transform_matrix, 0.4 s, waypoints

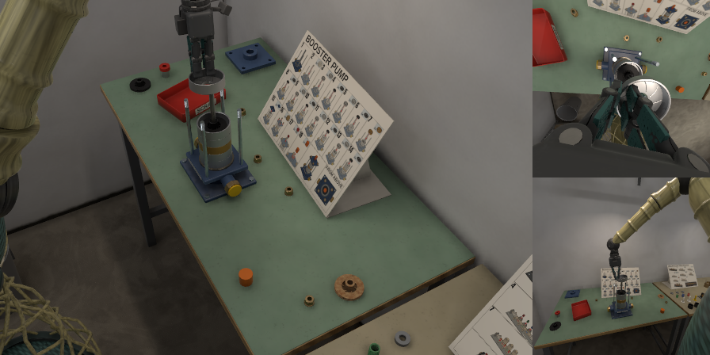R 672 -240 319, -9 -9 -99, -64 -76 13, 11. Base. Camera -225 -954 1112, 60 36 -71, 52 -86 0
matrix: 0.763 -0.639 -0.095 0.672 -0.646 -0.759 -0.088 -0.240 -0.016 0.128 -0.992 0.319; gripper: 0.011
base: 0.000 0.000 0.000

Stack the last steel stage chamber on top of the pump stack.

matrix: 0.764 -0.639 -0.092 0.679 -0.646 -0.758 -0.094 -0.245 -0.009 0.131 -0.991 0.263; gripper: 0.000
